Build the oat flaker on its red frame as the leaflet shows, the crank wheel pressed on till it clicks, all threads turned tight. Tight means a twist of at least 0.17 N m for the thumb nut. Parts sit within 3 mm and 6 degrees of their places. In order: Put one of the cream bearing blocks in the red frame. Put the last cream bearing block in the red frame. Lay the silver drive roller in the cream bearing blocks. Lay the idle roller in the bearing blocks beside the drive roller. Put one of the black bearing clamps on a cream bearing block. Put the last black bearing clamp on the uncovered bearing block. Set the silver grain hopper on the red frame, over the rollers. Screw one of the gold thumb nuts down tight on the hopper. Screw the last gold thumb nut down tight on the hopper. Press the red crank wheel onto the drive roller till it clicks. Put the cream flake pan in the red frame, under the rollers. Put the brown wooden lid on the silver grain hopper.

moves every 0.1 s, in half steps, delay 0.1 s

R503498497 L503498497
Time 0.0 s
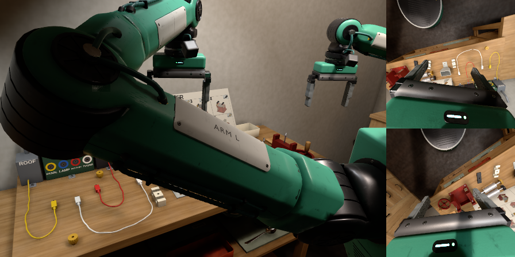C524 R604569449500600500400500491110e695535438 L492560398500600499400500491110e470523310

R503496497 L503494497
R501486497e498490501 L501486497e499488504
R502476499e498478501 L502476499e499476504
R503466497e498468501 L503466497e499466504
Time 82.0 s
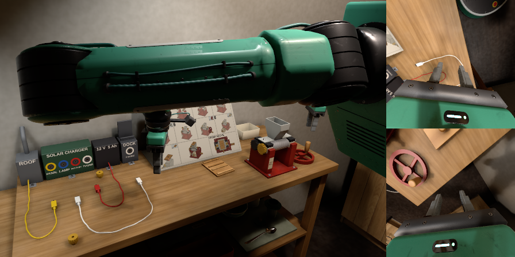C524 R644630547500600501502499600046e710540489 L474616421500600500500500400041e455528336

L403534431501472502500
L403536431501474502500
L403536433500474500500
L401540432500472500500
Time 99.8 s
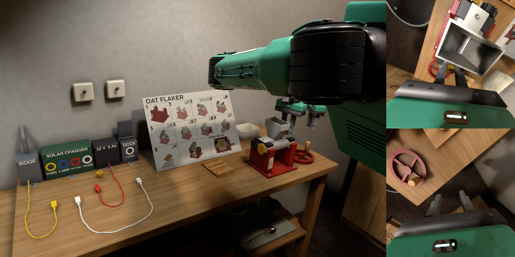C524 R644630548500600501502499600046e710540489 L599617505499600499439500579022e525546452

L499498498502612499500e504486505
L499498498502610499500
L499498498500612500500
L499498498500612500500e505490502
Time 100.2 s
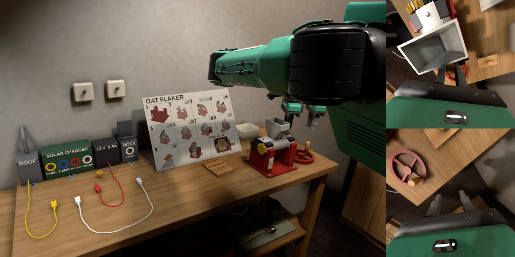C524 R644630548500600501502499600046e710540489 L599617505499600499527501596022e525543453

L501498497502610499500
L501498497502610499500
L501498496500610500500e506492504
L501498496500612500500
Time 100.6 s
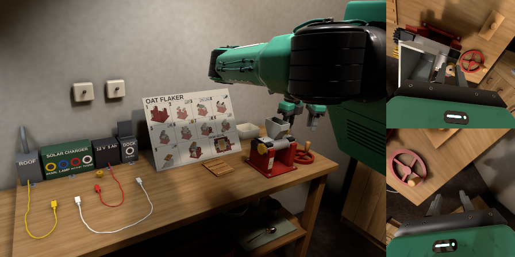C524 R644630548500600501502499600046e710540489 L599617505498600500584501554022e525541453

L501498496502612499500
L501498496500610500500e505494502
L501498496500602500500
L501498496500566500500
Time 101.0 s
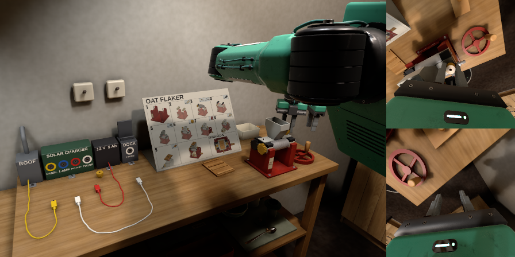C524 R644630548500600501502499600046e710540489 L599617505499600501593502464022e525539453

hold
L499498496500504500500
hold
hold
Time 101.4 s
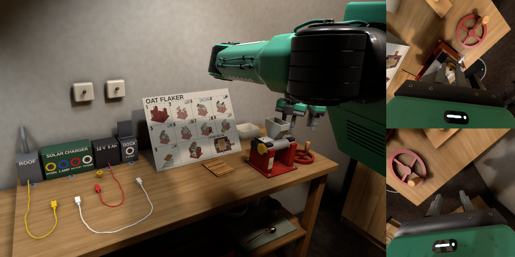C524 R644630548500600501502499600046e710540489 L599617505499600501584501446022e525539453

L499498496500486500510
L499498496500468500507
L499498496500434500500e504502501
L497498497500400500500
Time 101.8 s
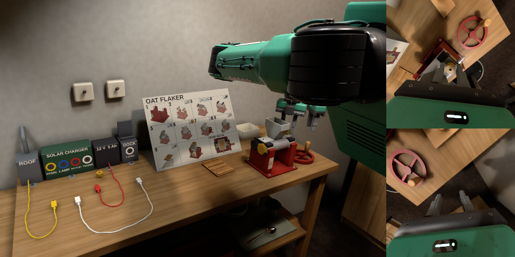C524 R644630548500600501502499600046e710540489 L599617505499600501590501456029e525539453

L497496499500384500500
L497498497500380500500e501512497
L497498497502380499500
L499498496502380499500e504508501
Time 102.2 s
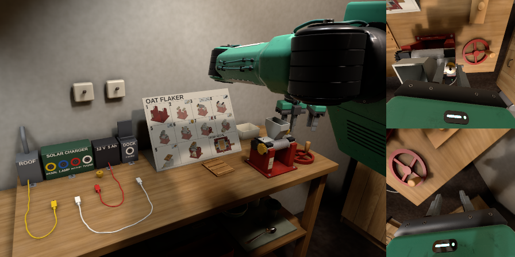C524 R644630548500600501502499600046e710540489 L599617505499600500594501535029e525541453

L499498496500380500500
L499498496500380500500
L499500496500382500500e504514499
L499498496500380500500
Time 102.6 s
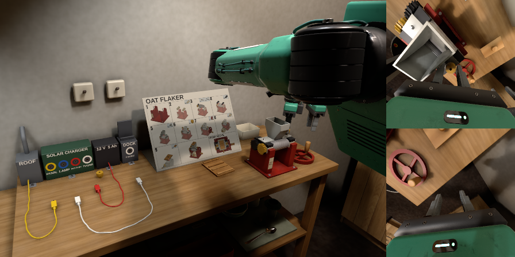C524 R644630548500600501502499600046e710540489 L599617505499600500520500598029e525543452

L497496497500380500500
L499498496500382500500e501512496
L499498496500382500500
L499498498500382500500
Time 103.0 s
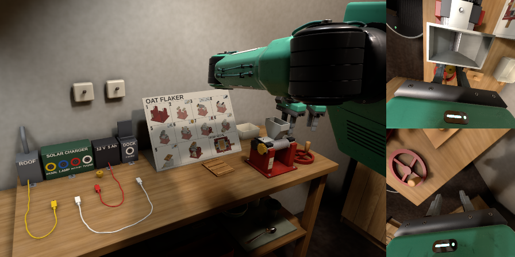C524 R644630548500600501502499600046e710540489 L599617504499600499444500583029e525546452

L499500498502382499500e503516497
L499498496502380499500
L499498496500380500500
L499498498499380498500e505520496
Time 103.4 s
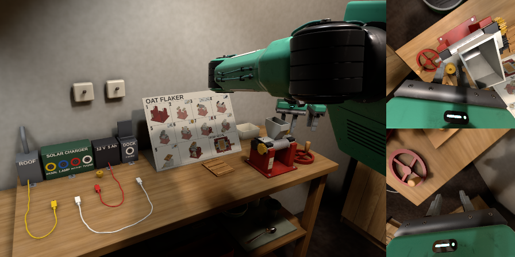C524 R644630548500600501502499600046e710540489 L599617505499600500400499509029e524549451

L499498498500382500500
L499498498500382500500e505516496
L501498496502382499500
L499498496502380499500
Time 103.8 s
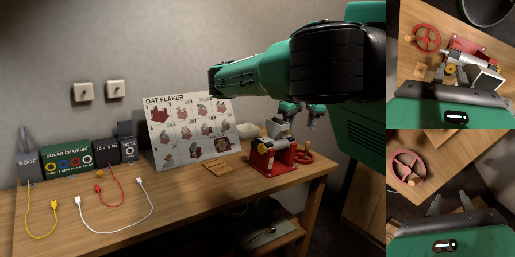C524 R644630548500600501502499600046e710540489 L600617505500600500431499428029e525553450

L499498496500382500500e507520495
L497498499500390500500
L497498499500430500500
L499498498500476500500
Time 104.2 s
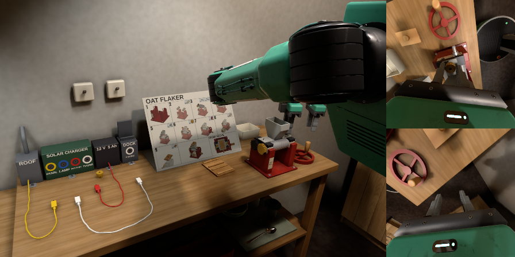C524 R644630548500600501502499600046e710540489 L599617505499600500518501402029e525558448

hold
hold
L497498497500512500485
L497498497500530500500
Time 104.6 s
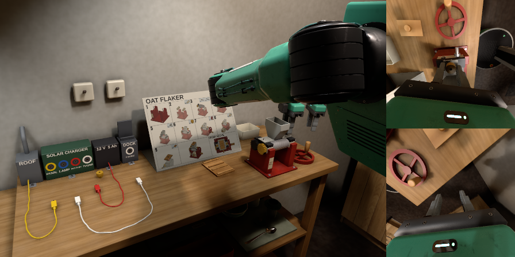C524 R644630548500600501502499600046e710540489 L600617505499600500521500402029e525558448

L497498497502566499500e498484505
L499498496502600499500
L499498496500618500500
L499498496500620500500e501478508
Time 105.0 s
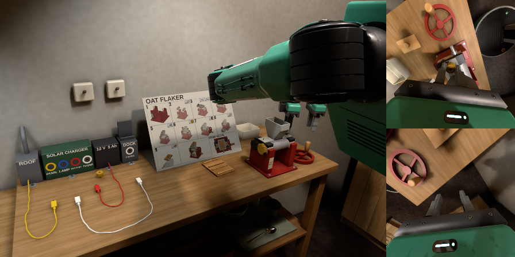C524 R644630548500600501502499600046e710540489 L600617505500600500465500406022e525555449

L499498496500620500500
L499498496500620500500
L498498494500618500500e502480506
L498498494500618500500
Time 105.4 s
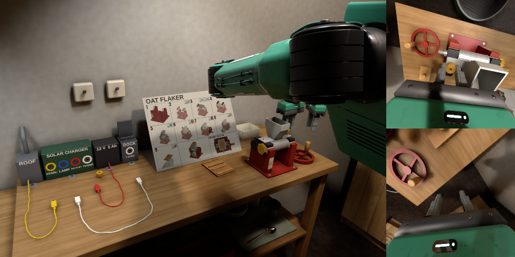C524 R644630548500600501502499600046e710540489 L599617505499600500405499469022e524550450

L498498494500620500500
L496498495500620500500e505484507
L496498495500620500500
L496498495500618500500
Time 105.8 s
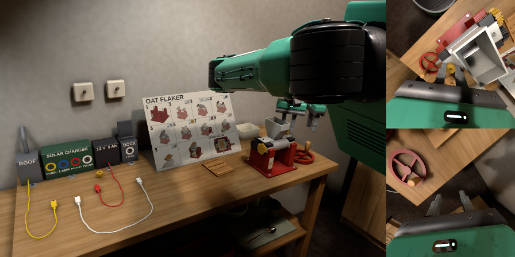C524 R644630548500600501502499600046e710540489 L599617505499600500417500555022e524547452

L496498495500620500500e506486506
L497498497500620500500
L497498497500618500500
L497498497500618500500e506488504
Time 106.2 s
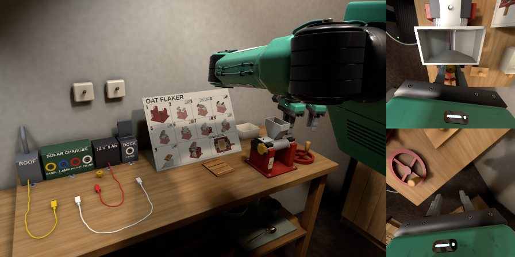C524 R644630548500600501502499600046e710540489 L599617505499600500492500600022e525544452

L497498497500618500500
L497498497500620500500
L497498499500620500500e506488504
L497498499500620500500
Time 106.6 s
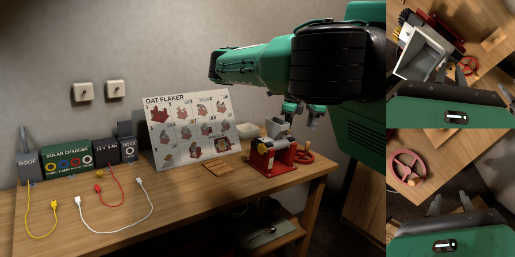C524 R644630548500600501502499600046e710540489 L599617505499600500564501577022e525542453

L497498499502618499500
L497498499502620499500e503492503
L499498498502620499500
L499498498502610499500
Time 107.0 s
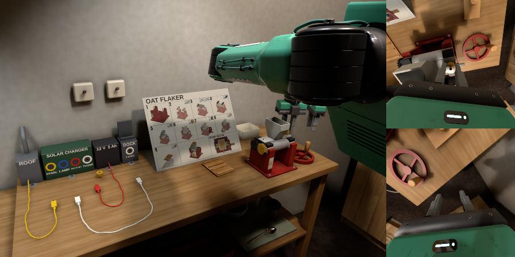C524 R644630548500600501502499600046e710540489 L599617505499600500599501486022e525539453

L499498498502570499500
L499498498502526499500
hold
hold
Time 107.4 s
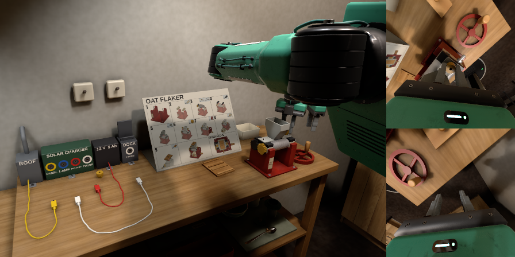C524 R644630548500600501502499600046e710540489 L599617505499600500585501447022e525539453

L499498498500488500510
L499498498500470500507e504500501
L499498498502434499500
L499498496502400499500e502506499
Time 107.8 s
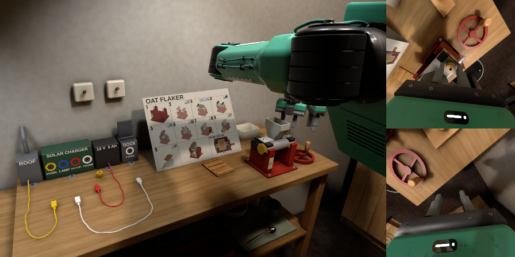C524 R644630548500600501502499600046e710540489 L599617505499600500590501456029e525539453

L497498497500384500500
L497498497500380500500
L499498496500380500500e504512499
L499498496500382500500
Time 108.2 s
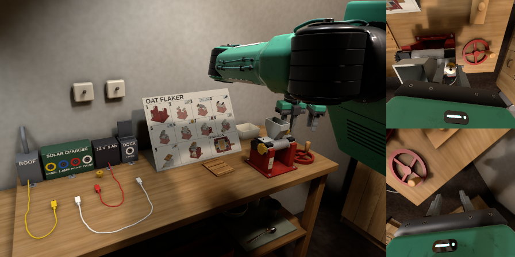C524 R644630548500600501502499600046e710540489 L599617505499600500589501545029e525541453

L499498496500382500500e504508501
L499500496500382500500
L499498496500380500500
L499498496500378500500e504510499
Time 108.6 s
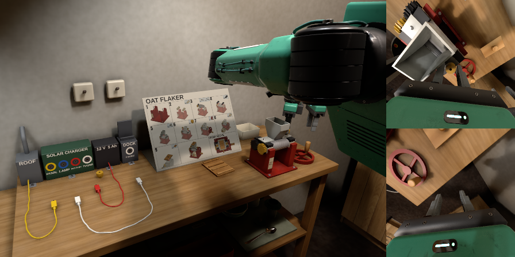C524 R644630548500600501502499600046e710540489 L599617505499600500520501598029e525544452

L497498497500380500500
L499498496500380500500
L499498496500382500500
L499498498500380500500e503514497
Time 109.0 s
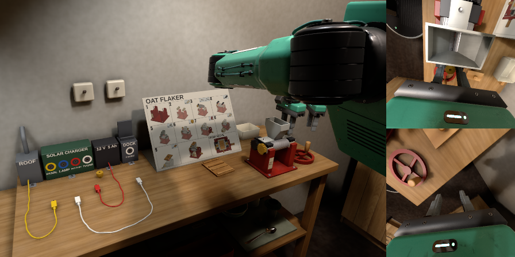C524 R644630548500600501502499600046e710540489 L599617504499600499435500576029e524547451

L499498496500382500500
L501498496500382500500
L499498496500380500500e503516497
L499498498502380499500
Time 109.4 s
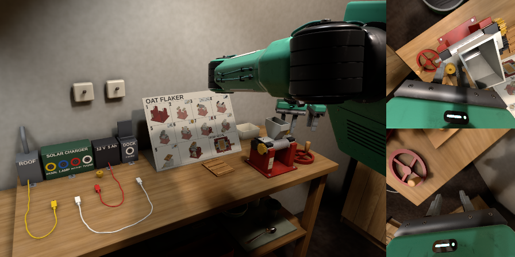C524 R644630548500600501502499600046e710540489 L599617504499600499400499498029e524550451

L499498498502382499500
L499500496500382500500e505518496
L499498498500380500500
L499498498500382500500
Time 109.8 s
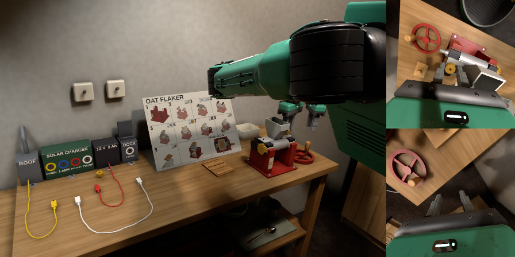C524 R644630548500600501502499600046e710540489 L599617505500600500431500427029e524553450

L499498498500380500500e506522494
L497498499502388499500
L497498497502432499500
L497498497500476500500
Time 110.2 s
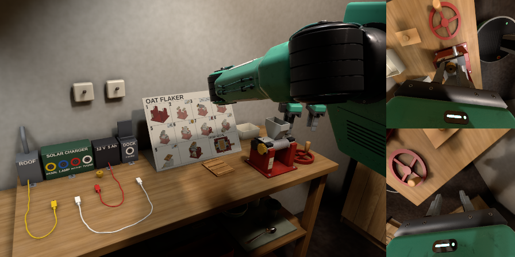C524 R644630548500600501502499600046e710540489 L600617505499600501512501401029e525557448

hold
hold
L501498496500512500485
L501498496500530500500
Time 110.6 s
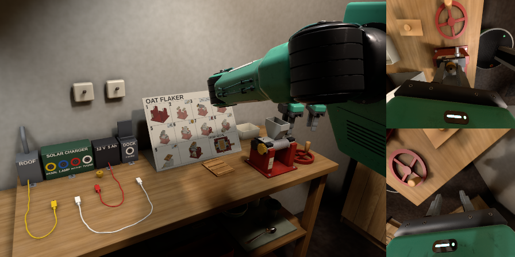C524 R644630548500600501502499600046e710540489 L599617505499600500522500402029e525558448

L499498496500568500500e500482506
L499498496500602500500
L501498496500616500500
L501498496500618500490e500478506
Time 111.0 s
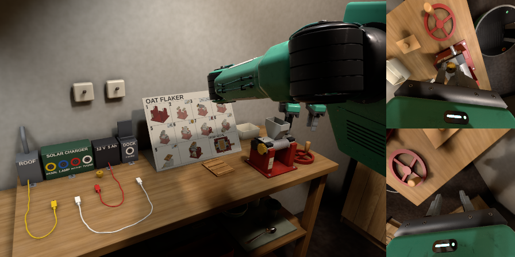C524 R644630548500600501502499600046e710540489 L599617505499600500464500407022e525554449

L500498494500618500500
L500498494500620500500
L500498494500620500500e502480506
L498498494500618500500
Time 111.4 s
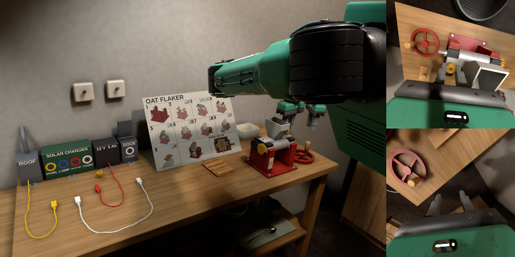C524 R644630548500600501502499600046e710540489 L599617505499600500409499459022e524551450

L497498492500618500500
L497498492500618500500e502484506
L497498492500620500500e505482507
L497498492500620500500e504486505
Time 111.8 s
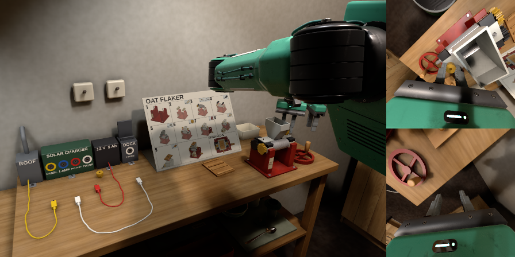C524 R645630548500600501502499600046e710540489 L600617505499600500417499555022e524546452

L496498495500620500500e506490504
L496498495500620500500
L496498495500618500500
L496498495500618500500e504484505
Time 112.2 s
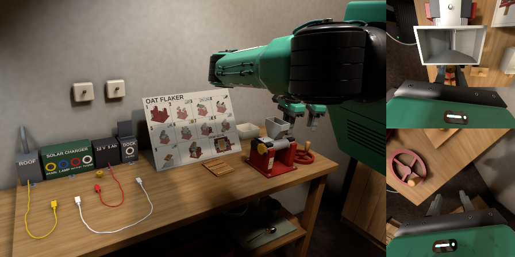C524 R645630548500600501502499600046e710540489 L600617505499600500491500600022e525544452

L497498497500620500500
L497498497501620502500
L497498497500620500500
L497498497500618500500e506488504
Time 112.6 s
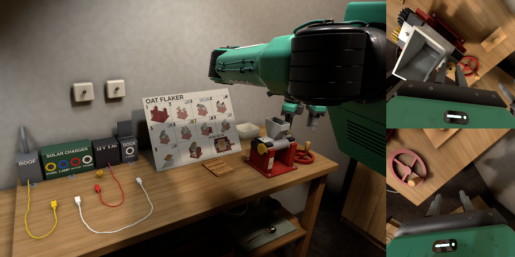C524 R644630548500600501502499600046e710540489 L599617505499600500565501576022e525542453

L497498499500618500500
L497498499500618500500
L499498498502620499500e503494501
L499498498502610499500
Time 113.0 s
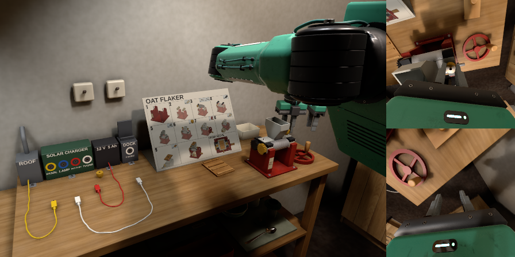C524 R644630547500600501502499600046e710540489 L599617505499600500599501486022e525539453

L499498498502568499500
L499498498502526499500
hold
hold
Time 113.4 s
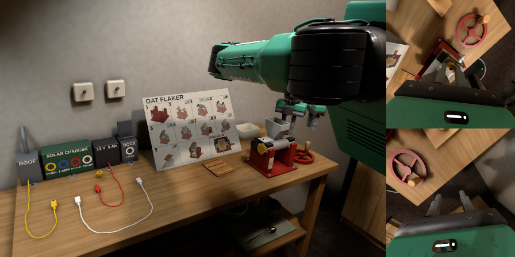C524 R644630548500600501502499600046e710540489 L599617505499600500585501447022e525539453

hold
hold
L499498498502488499510
L499498498502470499507
L499498498500436500500e504502501
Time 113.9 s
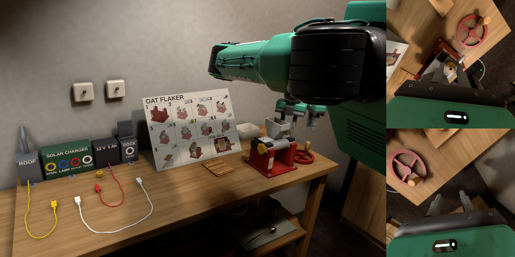C524 R644630548500600501502499600046e710540489 L599617505499600501590501456029e525539453

L499498496500406500500
L499496496500392500500
L497498497500388500500e504510501
L497498497500388500500
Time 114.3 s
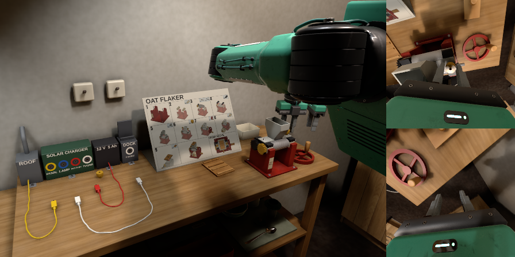C524 R644630548500600501502499600046e710540489 L599617505499600500598501520029e525540453

L499498496500390500500
L499498496500390500500e504510499
L497498497500390500500
L499498496500388500500
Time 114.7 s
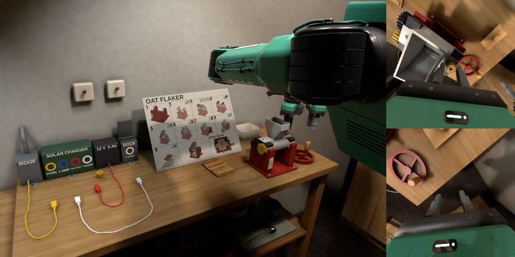C524 R644630548500600501502499600046e710540489 L599617505499600500551501586029e525542453

L499500496500388500500e504512499
L499498498500390500500
L499498496500390500500
L499498496500388500500e501512497
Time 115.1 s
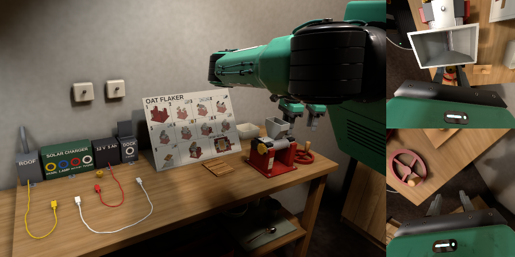C524 R644630548500600501502499600046e710540489 L599617505499600499470500595029e525544452

L499498496500390500500
L499496498500388500500
L499498496500388500500e504512499
L499498496500390500500
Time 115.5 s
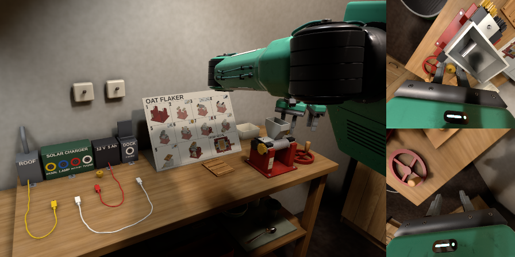C524 R644630548500600501502499600046e710540489 L599617504499600499405500532029e524547451

L499498496500390500500
L499500496500388500500
L499498498500388500500e505516496
L499498498500388500500
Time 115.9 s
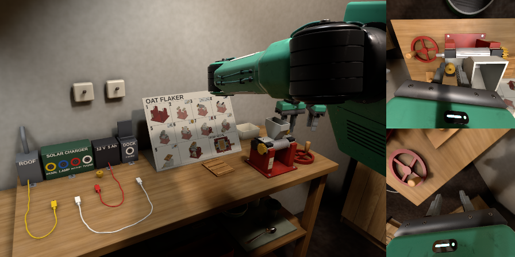C524 R644630548500600501502499600046e710540489 L599617504500600499413499451029e524551450

L499498498502398499500
L499500496502436499500
L499498496500476500500
hold
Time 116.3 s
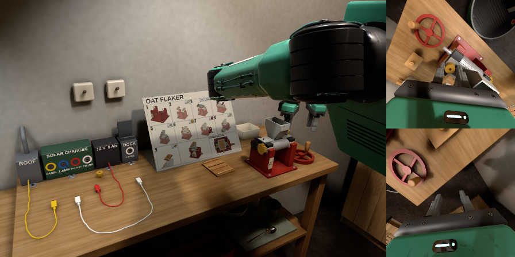C524 R644630548500600501502499600046e710540489 L599617504500600500447500415029e524554449

hold
L499498498500512500485
L497498497500530500500e502488506
L497498497500566500500
